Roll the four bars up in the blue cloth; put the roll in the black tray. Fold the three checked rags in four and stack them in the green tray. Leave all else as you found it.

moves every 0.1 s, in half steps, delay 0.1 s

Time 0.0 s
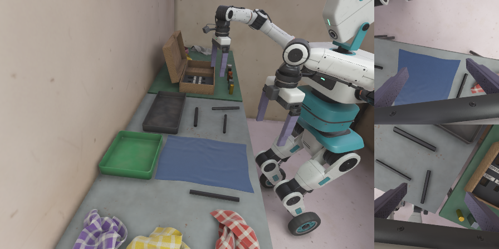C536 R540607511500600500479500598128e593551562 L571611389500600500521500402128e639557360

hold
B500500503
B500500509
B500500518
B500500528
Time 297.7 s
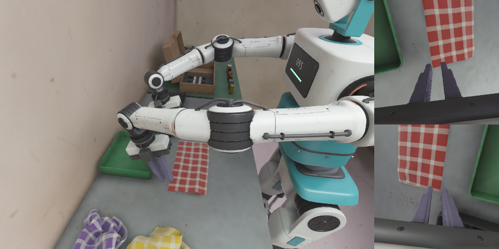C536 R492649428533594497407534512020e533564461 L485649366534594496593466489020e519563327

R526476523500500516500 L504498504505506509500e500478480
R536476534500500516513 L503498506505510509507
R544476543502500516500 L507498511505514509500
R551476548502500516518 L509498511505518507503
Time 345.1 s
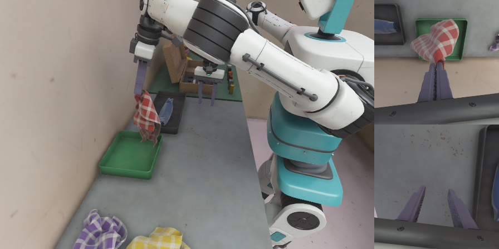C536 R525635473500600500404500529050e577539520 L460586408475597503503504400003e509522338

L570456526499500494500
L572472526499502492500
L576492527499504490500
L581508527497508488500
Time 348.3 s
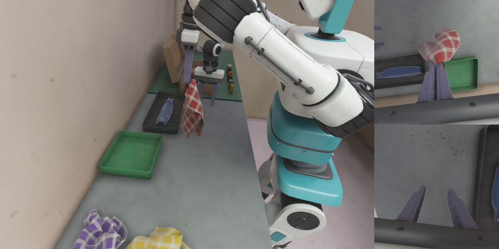C536 R525635473500600500404500529050e577539520 L499582421495600501489500401003e513517346

hold
hold
hold
hold
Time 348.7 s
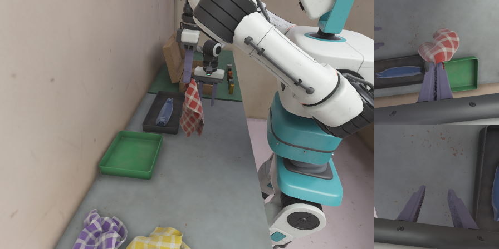C536 R525635473500600500404500529050e577539520 L499582421495600501489500401003e513517346

hold
hold
hold
hold
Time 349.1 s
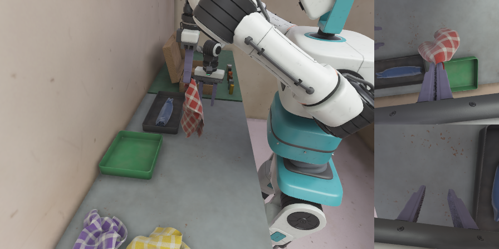C536 R525635473500600500404500529050e577539520 L499582421495600501489500401003e513517346

hold
hold
hold
hold
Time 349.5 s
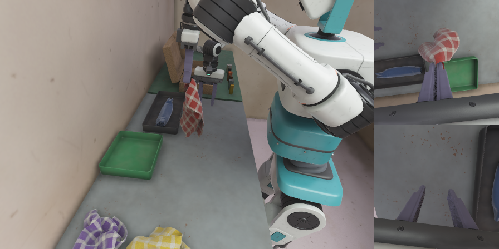C536 R525635473500600500404500529050e577539520 L499582421495600501489500401003e513517346

hold
hold
hold
hold
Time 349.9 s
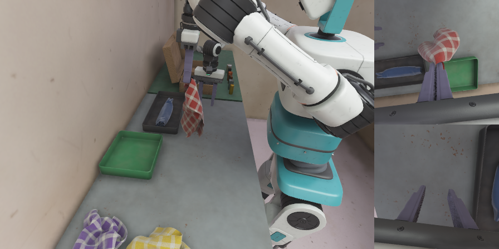C536 R525635473500600500404500529050e577539520 L499582421495600501489500401003e513517346

hold
L500504500
L500518496
L499534494
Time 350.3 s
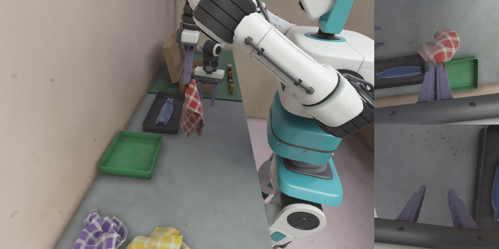C536 R525635473500600500404500529050e577539520 L499583421495600501489500401003e512517346

L497552490
L498564484
L499566476
L497564470
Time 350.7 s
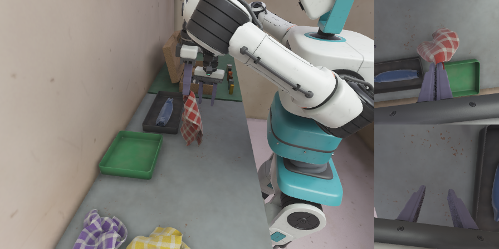C536 R525635473500600500404500529050e577539520 L499595418495600500489500401003e510521344

L494566459e488522462
L494568449500500498500e491522457
L493570439
L492572431498500498500
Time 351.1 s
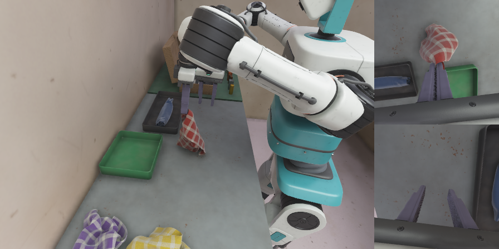C536 R525635473500600500404500529050e577539520 L498610408496600501489500401002e507526336

L492572425498500496500
L493570423
L491568419500500498500
L491568419500500498500e507532436
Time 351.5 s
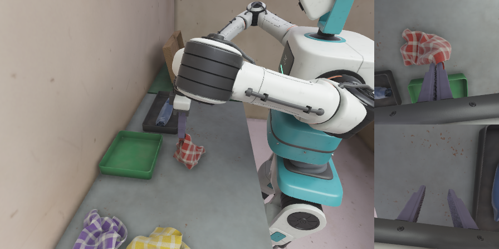C536 R525635473500600500404500529050e577539520 L496625392498600500489500401002e506534323

L491564422498500498500e511526441
L492558425498500498500e512528445
L494552431e513528451
L493548435500500498500e515526457
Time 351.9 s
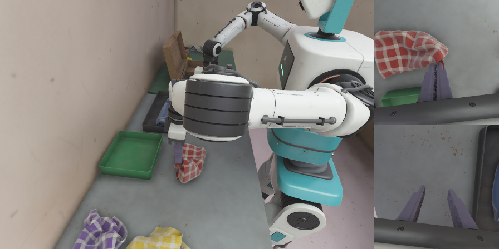C536 R525635474500600500404500529050e577539520 L494639375500600500489500401002e508541309

L493546439e517530458
L493542441e522538450
L492540443e523536452
L492538443
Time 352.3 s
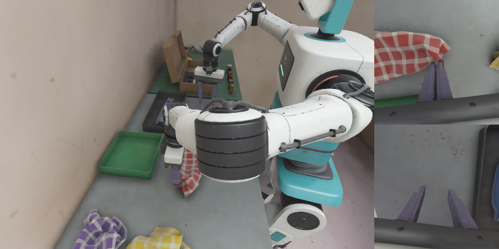C536 R525635473500600500404500529050e577539520 L493649362500600501489501401002e512547298

L494534447e522524464
L495528453e522530468
L496522463
L497514475
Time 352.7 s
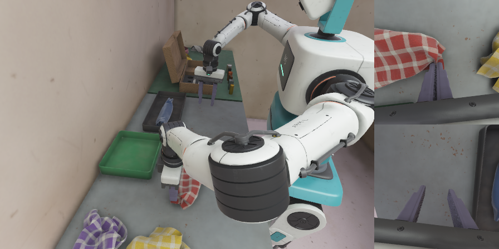C536 R525635473500600500404500529050e577539520 L492656351501600500489500401002e517554290

L499506490
hold
hold
hold
R496500496 L500508500
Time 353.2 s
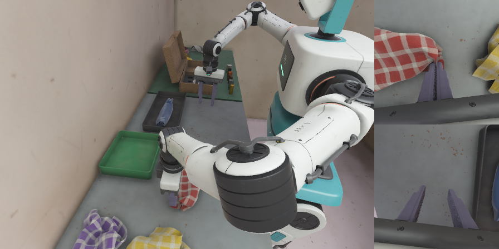C536 R525635473500600500404500529050e577539520 L492657349500600500489500401002e519555288

R493502489500498500500 L500514500500500500511
R488504479500496500500 L498512496
R483504470500496500500 L499504492500500500524
R478506459500494500500 L500502486
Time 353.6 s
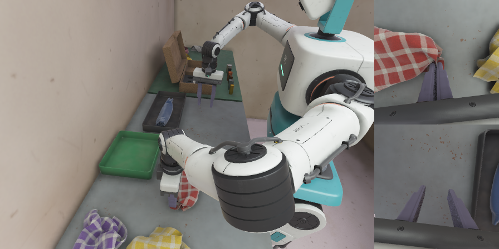C536 R524636470500600500404500528050e575539519 L491659349500600500489500401004e518555288

R475508451500492500500 L498500484500500500525
R472508447500492500500 L498500486
R468508440500490502500e448500458 L499496490
R465510436500490502500e447498452 L499482494500494500500
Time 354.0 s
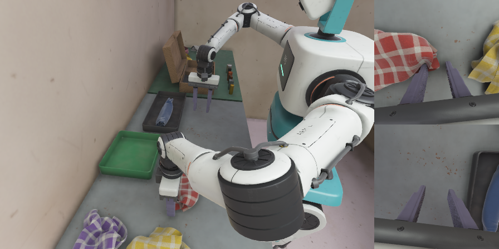C536 R518637459500600500402500522050e565540512 L491659345500600500489500401039e520556286

R463510432500490500500 L500468498500486500500
R462510427498488500500 L500460500500478500500
R460510427498488500500 L500462502500472500500
R460512427500488502500 L500476500498472500500
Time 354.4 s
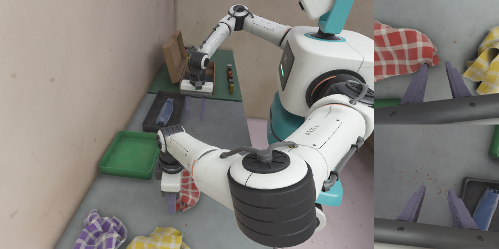C536 R510639444501600500401501513050e553542500 L491652345500600500502500400039e522554284

R460512425500488502497e457510433 L500490500498472500500
R460510427500488502500 L500496500500472500500
R461510431500490502500 L502496500500470500500
R465510434498490500500 L502496500500468500500
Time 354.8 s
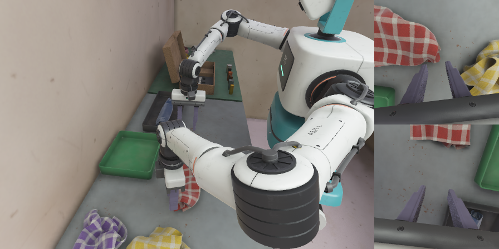C536 R501642428500600500400500505050e543545486 L491649345500600500523500403039e523553283

R467510438500490500500 L502498500500468500503
R470508444500490502500 L502498498500468500500e502496498
R474508449500492502500e486514448 L502498498500466500500
R476506459500494502500e489510455 L502496500500464500500
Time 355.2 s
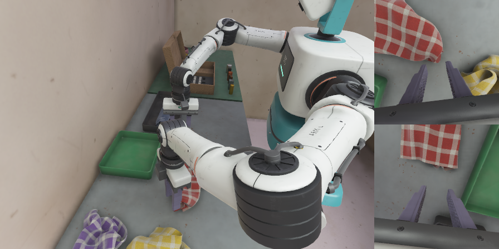C536 R494644415501600500400501497047e538551472 L491649345500600500546500411042e523553283

R480506466500494502500e492508461 L504498500500464500500
R487506476 L504500500500464500500
R492502485 L504498500502464500500
L504498500500464500500
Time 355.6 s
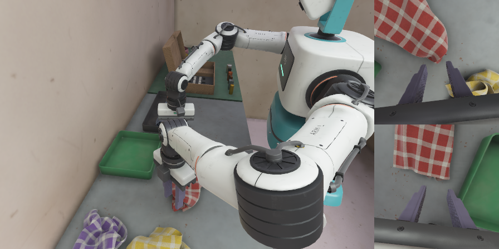C536 R491645409500600500400500494047e536553464 L492648345500600500569500427042e523553283

L502498500500464500500
L502498500500464500500
L504498500500464500500
L504500500500466500500
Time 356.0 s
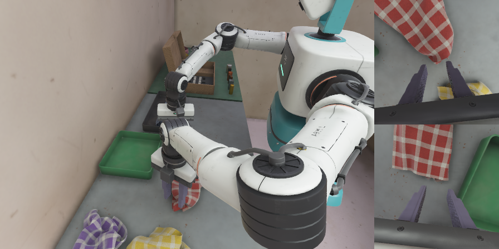C536 R490645408500600500400500494047e536553463 L493648345500600500586500449042e524553282

L502500500500468500500
L502498498500468500500
L504498498500470500500
L504500500500472500500
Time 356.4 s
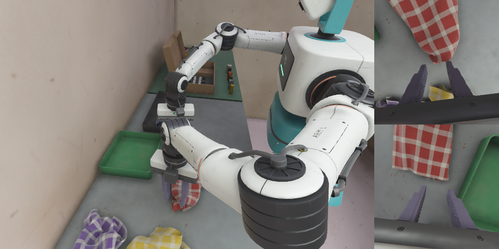C536 R490645408500600500400500494047e536553463 L493647345500600500596500472042e524554282

L502500500500474500503
L502500500500476500500
L504500498500478500500e500496502
L504500500500480500500
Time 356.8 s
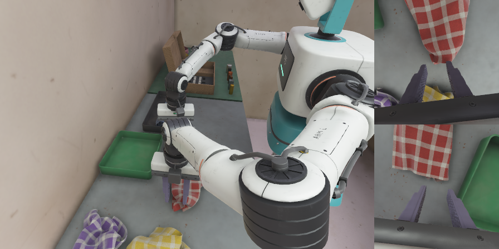C536 R490645408500600500400500494047e536553463 L494647345500600500600500491042e525554281

L502498500500482500500
L500500500500486500500
R500500500500498500500 L500500500500488500500
L500500500500492500500
